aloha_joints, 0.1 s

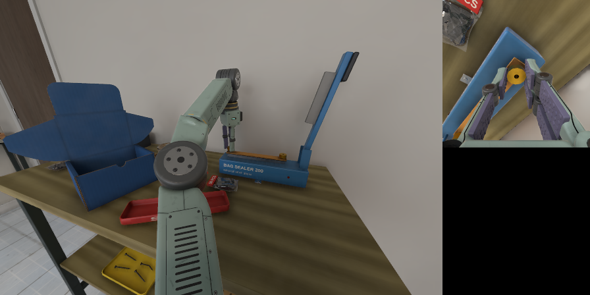R joints -33 124 82 41 70 114 -133, 819 68 1184, 9 -4 -100, 89 46 6, 24. Torso joints 615. Base. Camera 248 15 1385, 93 15 -35, 16 -99 0
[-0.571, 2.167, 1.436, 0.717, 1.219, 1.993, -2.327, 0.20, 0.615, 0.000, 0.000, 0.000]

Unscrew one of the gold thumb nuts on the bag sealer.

[-0.566, 2.167, 1.436, 0.706, 1.221, 1.993, -2.804, 0.13, 0.615, 0.000, 0.000, 0.000]
